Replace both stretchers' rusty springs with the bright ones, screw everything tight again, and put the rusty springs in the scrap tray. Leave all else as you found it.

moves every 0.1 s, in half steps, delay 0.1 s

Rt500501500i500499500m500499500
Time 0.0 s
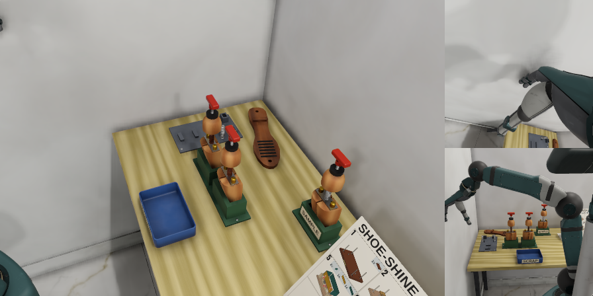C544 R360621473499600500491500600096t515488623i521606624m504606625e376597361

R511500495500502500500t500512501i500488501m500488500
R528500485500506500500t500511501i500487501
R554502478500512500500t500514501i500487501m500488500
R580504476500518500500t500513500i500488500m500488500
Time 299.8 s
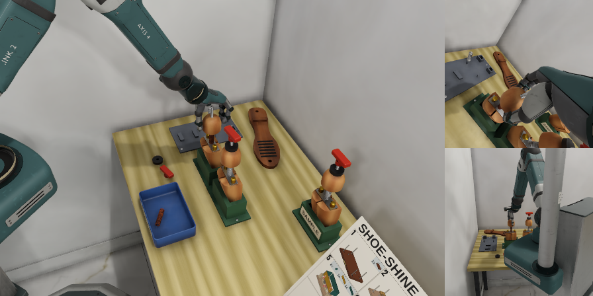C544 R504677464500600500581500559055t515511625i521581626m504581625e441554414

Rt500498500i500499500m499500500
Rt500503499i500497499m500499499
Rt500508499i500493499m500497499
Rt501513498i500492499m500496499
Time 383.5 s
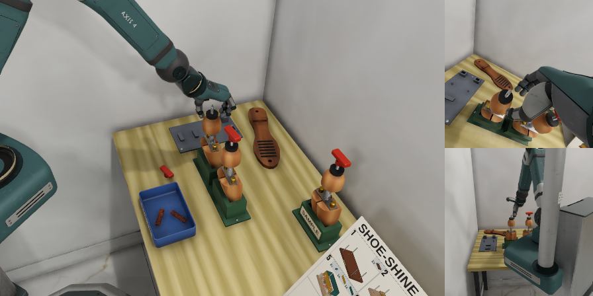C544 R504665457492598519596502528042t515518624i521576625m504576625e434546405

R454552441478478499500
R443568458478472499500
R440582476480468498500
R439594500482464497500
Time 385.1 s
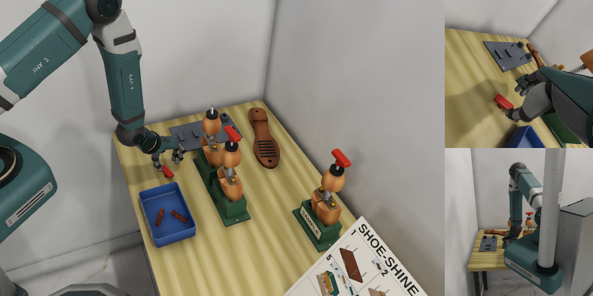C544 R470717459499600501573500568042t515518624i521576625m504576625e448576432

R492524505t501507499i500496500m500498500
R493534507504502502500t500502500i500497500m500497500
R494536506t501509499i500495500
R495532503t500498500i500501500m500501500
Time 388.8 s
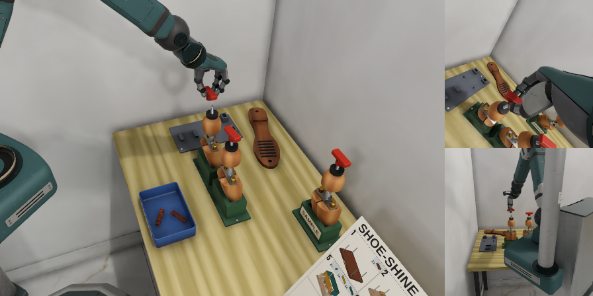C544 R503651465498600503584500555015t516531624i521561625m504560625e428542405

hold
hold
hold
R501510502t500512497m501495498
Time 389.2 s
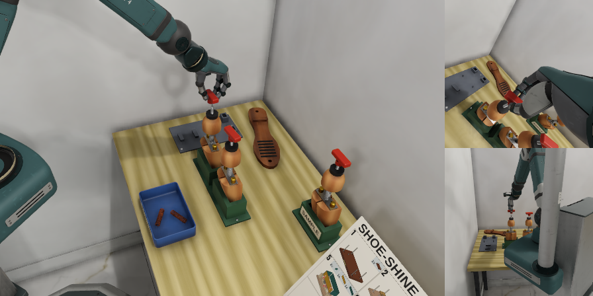C544 R504653464498600503584500554015t516531624i521561625m504560625e429543405

R501518502
R501522502
R501520502
hold
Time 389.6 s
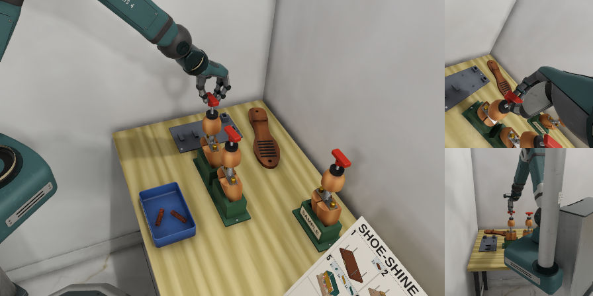C544 R504656465498600503584500554015t515530624i521561625m504560625e430544407

hold
R497502499
hold
Rt500510498i500494498m500497499
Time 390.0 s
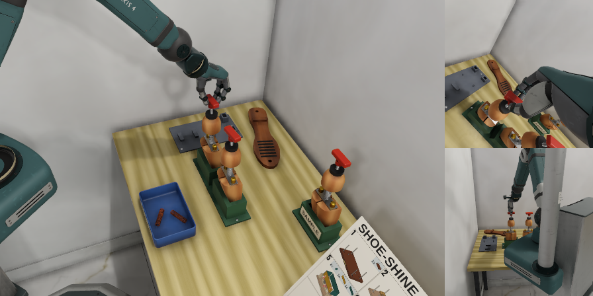C544 R504657465498600503584500555015t515530624i521561625m504560625e431544407

Rt500503499i500498499m500499499
Rt500499500i500501500m500501500
Rt500497500i500503500m500503500
Rt500495500i500505500m500505500
R500500500t500486500i500516500m500514500
Rt500490500i500513500m500513500
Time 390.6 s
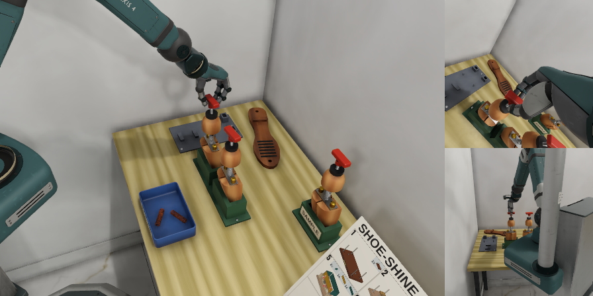C544 R504658465498600503584500555024t515526624i521565625m504565625e431544407

Rt500494500
Ri500502500
hold
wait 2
R500496500
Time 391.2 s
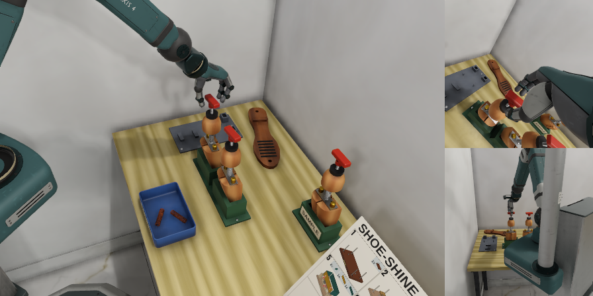C544 R504657465498600503584500555044t515517624i521576625m504576625e431544407

R500482500
R500466500497496499500
R501460497482478497500
R499466494466456495500
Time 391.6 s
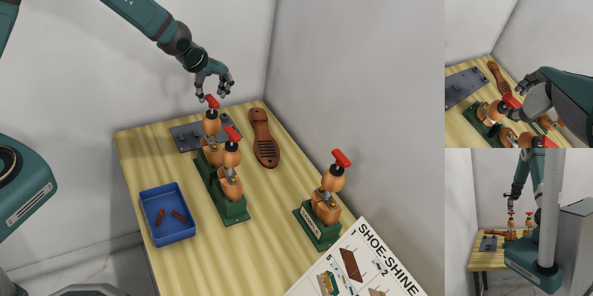C544 R504653465498600500582501557044t515517624i521576625m504576625e429543406

R500474493453434496500
R502480492447420498500
R503484493448412500500
R503488493452408502500
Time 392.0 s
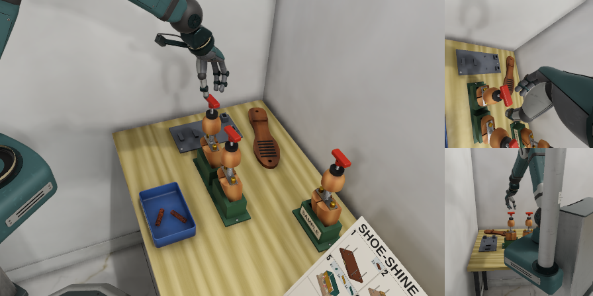C544 R504647462510594468545525586044t515517624i521576625m504576625e429543406

R504488495455404504500
R505488497458402508500
R506490499462402512500
R504494500468402513500
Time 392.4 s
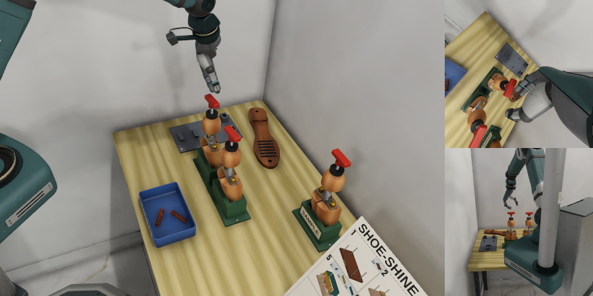C544 R506644460536582455480554582044t515517624i521576625m504576625e433547411

R506500501475410516500
R506508501479424515500
R503520501489450512500
R501528502494476506500
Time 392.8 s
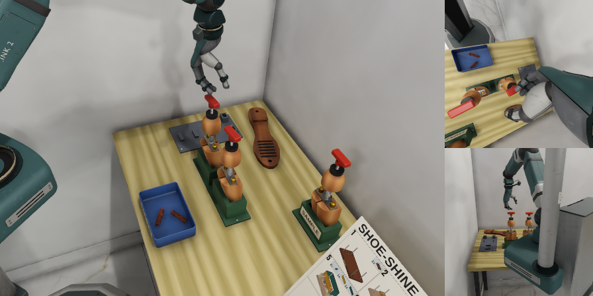C544 R508645461552579469434561544044t515517624i521576625m504576625e437552416

R500520500498492501500
R500506500500498500500
hold
hold
R500508500500496500500
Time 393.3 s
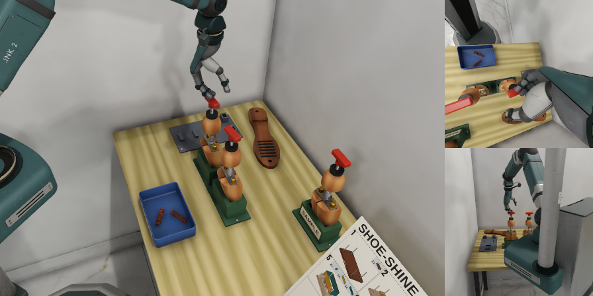C544 R508648461553580471430560538044t515517624i521576625m504576625e439554417

R502516499500494500500
R502520499500498500500
R500518500500508500500
R499518498500532500500
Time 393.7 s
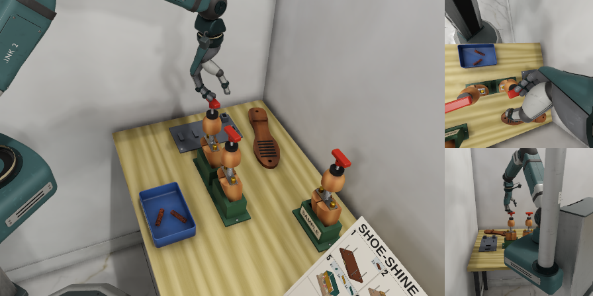C544 R508650461553580472429560537042t515517624i521574625m504574625e439555417

R500516496500558500500i500504500m500505501
R499516494500586500500i500505501m500507502
R496514493500606500500i500506501m500508502
R494514494499616503500i500507501m500509502
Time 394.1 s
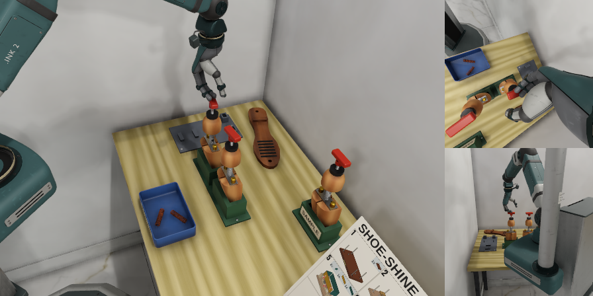C544 R506650461539580454449560561039t515517624i521572625m504571624e440556418

R495516496499618503500i500507501m500509502
R494516499499620503500i500508501m499510503
R493516500499620503500
R493516500499618503500i500509501m499510502
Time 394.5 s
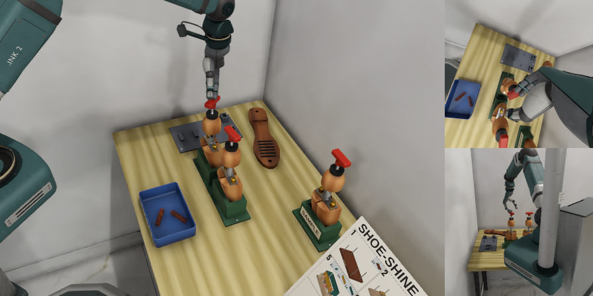C544 R503650460492580441513559579041t515517624i521573625m504573625e442557418

R494516501498618504500i500509501m499510502
R493516504498620504500i500510501m499511502
R494518506498620504500
R497518507498620504500i501510501m499511502
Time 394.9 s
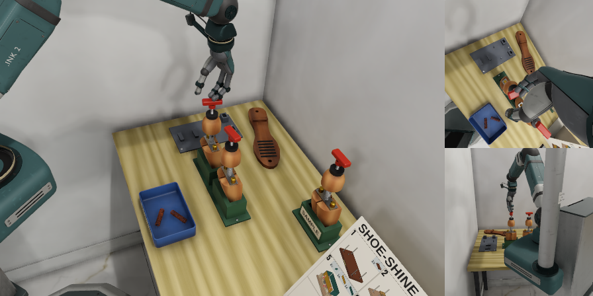C544 R500650463450581470569558542042t515517624i521574625m504574625e442556416

R497518507499620506500i501511501
R500518507499620506500m499511502
R501518506499620506500m499512502
R501518506499618506500i501511500
